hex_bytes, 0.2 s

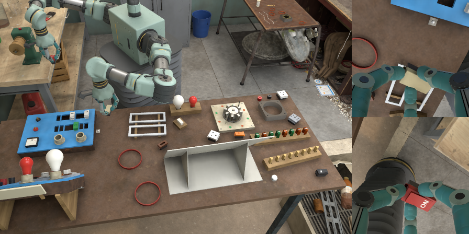R -652 871 1232, 0 100 1, -19 -1 98, 20, tips 0 -15 146, 18 11 146, -16 9 146. L -307 904 887, 0 100 0, -80 0 59, 22, tips 0 19 146, 15 -8 146, -18 -10 146. Base. Camera 1903, 0 73 68, 100 -1 0

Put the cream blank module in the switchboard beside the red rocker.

7F054C8027F47FA810F68800800800800800800800800800800800800800800800F43800800800800800800800800800800800800
